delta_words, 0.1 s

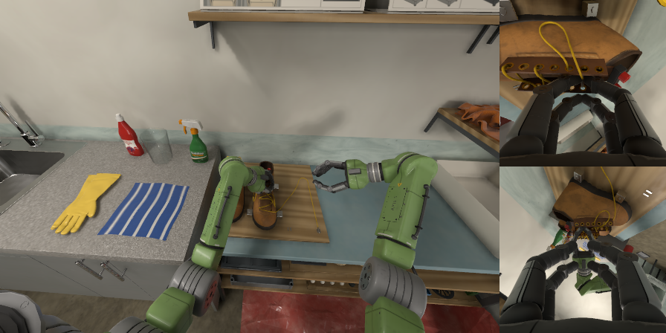R 240 466 459, -79 50 34, -1 56 -83, 14, tips 18 -15 147, 18 15 146, -18 15 147, -18 -15 146. L 75 564 526, 48 72 50, -1 -56 83, 0, tips 18 7 147, 18 -9 147, -18 -6 147, -18 4 147. Base. Camera 731, 0 67 74, 100 -1 0

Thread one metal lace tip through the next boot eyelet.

R right 0 open 1t500501500i500501500m500500500r500501500 L right 3 down 1 away 1 close 1t500489495i500514493m500516492r500485492 B500500500
